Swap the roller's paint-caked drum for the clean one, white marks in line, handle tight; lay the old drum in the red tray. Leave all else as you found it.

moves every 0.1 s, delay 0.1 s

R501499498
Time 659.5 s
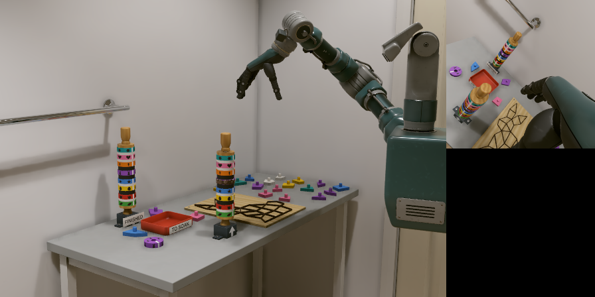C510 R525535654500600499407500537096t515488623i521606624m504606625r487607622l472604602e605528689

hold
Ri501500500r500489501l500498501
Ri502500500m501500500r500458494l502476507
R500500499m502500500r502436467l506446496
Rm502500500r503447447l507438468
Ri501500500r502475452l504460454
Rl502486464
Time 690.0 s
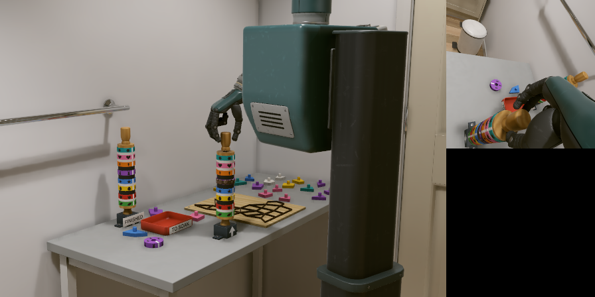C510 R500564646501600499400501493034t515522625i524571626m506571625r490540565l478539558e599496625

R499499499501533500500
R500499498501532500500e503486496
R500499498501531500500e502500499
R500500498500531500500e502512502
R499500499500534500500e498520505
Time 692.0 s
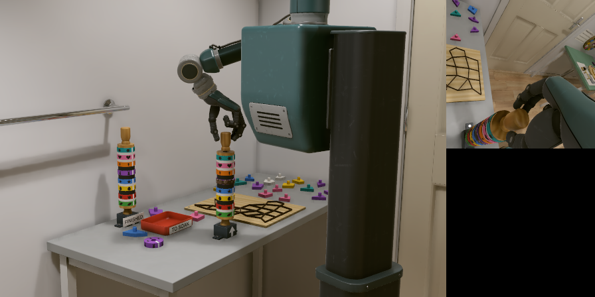C510 R500564646500600500596500529034t515522625i524571626m506571625r490540566l479539560e552490626

hold
hold
Rt500506500i500494500m501495500
R500499499500499500500
R499499499500498500500t500506500i500494500m500495500
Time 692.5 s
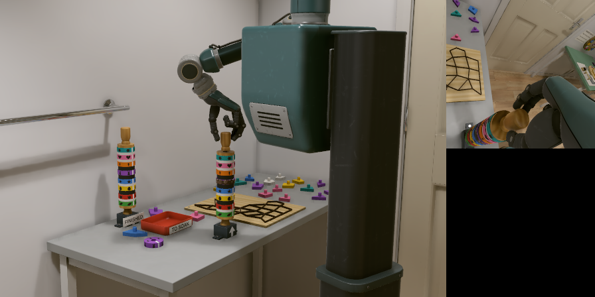C510 R500564646500600500596500529027t515526625i524567626m507567625r490540566l479539560e552490626

R499499498501498500500i500496500m500495500
R500499498501497500500t500504499i499497499m500498499
R500500498500494500500t501510497i499494498m500496498r500500498l500500498
R499500498500484500500t501516495i498492497m500494497r500500497l500500497
R499499499500473500500t501517495i499491497m499493497l501500497
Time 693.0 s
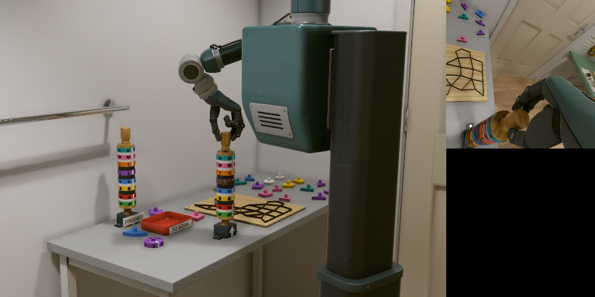C510 R500564646500600500591500541023t516528624i524566626m506566625r490540565l479539558e554489626

R500499499500458500500r500500497l501501497e523488501
R500499499500447500500t501515496r500500497
R500499499500442500500l500500498
R500499499499441500500i498491498r500500497l500500498e549496501
R499499498499440500500
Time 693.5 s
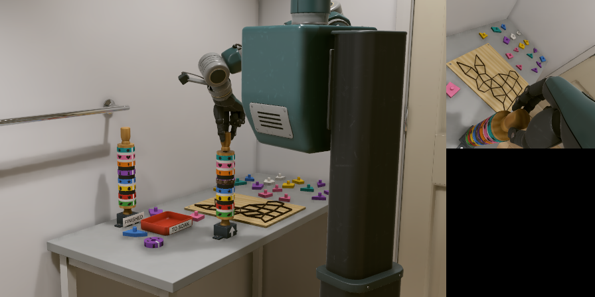C510 R500564646500600499510501599022t515528624i524565625m505565625r490540560l479539554e572485627

R499499498500441500500r500501497l500501498e559515498
R500500498500444500500
R500500498500446500500
R500500498500453500500r499501498l500501498e534506492
R500500498499460500500
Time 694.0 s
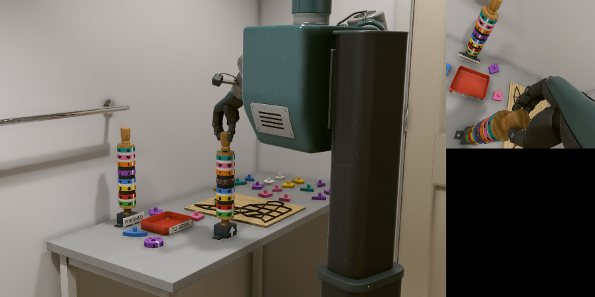C510 R500563646500600500429500571022t515528624i524565626m505565625r490541558l479541552e597490624

R499501498499464500500
R499500498499466500500
R500500498500467500500t501516495m501494498r500502499l500501500e508519501
R499500498500467500500e506530503
R500500498499466500500
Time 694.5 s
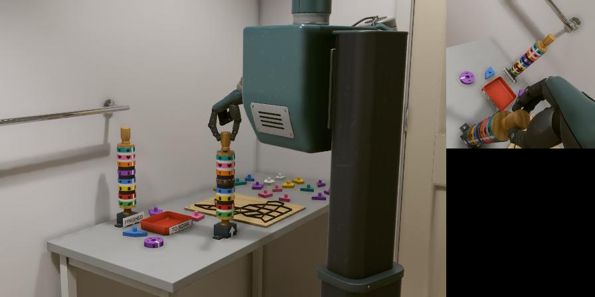C510 R500563646500600500401500510022t515528624i524565626m506565625r490543556l478542551e602497624

R500501498499463500500
R500501498500459500500
R500500498500455500500
R500501498500449500500
R500500498500443500500e451510511
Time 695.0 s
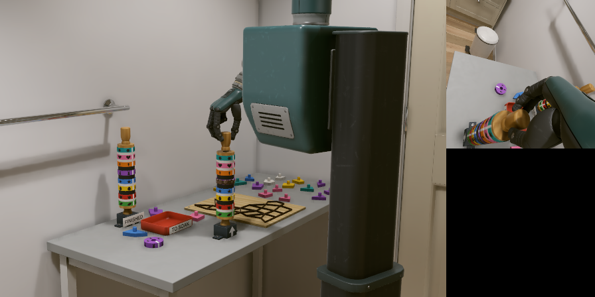C510 R500563646500600500425500434022t515528624i524565626m506565625r490543556l478542551e591506628

R500500498500440500500
R500500498500440499500e439503505
R500500497500440499500
R500499498500440499500e442497497
R500499498500440499500
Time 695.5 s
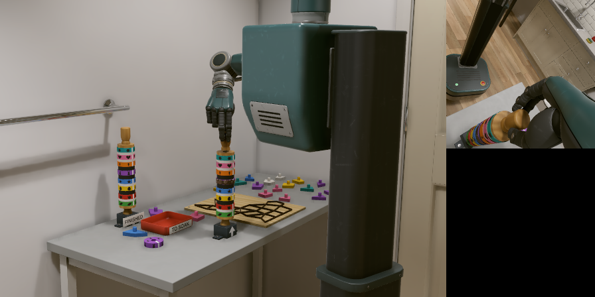C510 R500563646499600499513499401022t515527624i524564625m506565625r490543556l478542551e562507630

R500499498501440499500e460490493
R500499498501439499500e469483493
R500498498501442499500e479480494
R500498498501461499500
R500498498501484499500
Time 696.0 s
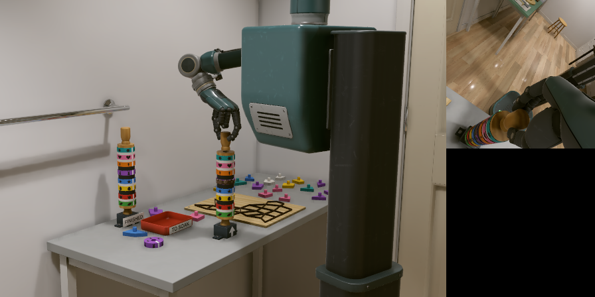C510 R500564646499600499589500455022t516527624i524565626m506565625r490543556l478542551e550500627

hold
Rt498516496m500495499
Rt499513497i499493498m500496499
R500499498502502500500t499505499i500497499m500498499
R500499498502505500500t500499500i500501500m500500499
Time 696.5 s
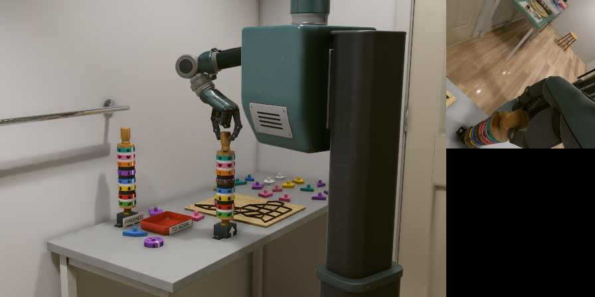C510 R500563646500600499590500456023t516527624i525565626m506565625r490543556l478542551e550500627

R500499498501516500500m500501500
R500499499501528499500t500499500i499502500m500502500e500505500
R500500500501542499500t500498500i500502500m500503500
R501500500502553500500t501496500i500504500m500505500
R502500499501559500500i500504500m500503500e531505506
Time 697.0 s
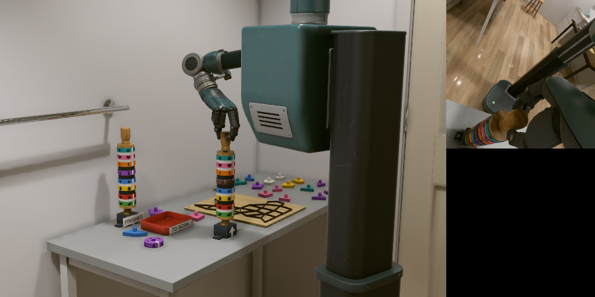C510 R499564646500600500550500413030t516523625i524568626m507568625r490543556l478542551e554504628

R502499499501560500500t500498500i500504500m500502500r500499501l500499501
R500499498501560500500t499500500m500501501r500499502l500500503
R500500498501560501500i500501500r500498506l500499504e555501502
R500499498501560501500r500499504l501498506
R500499498501559500500m500501500r500497504l501498503e556492493
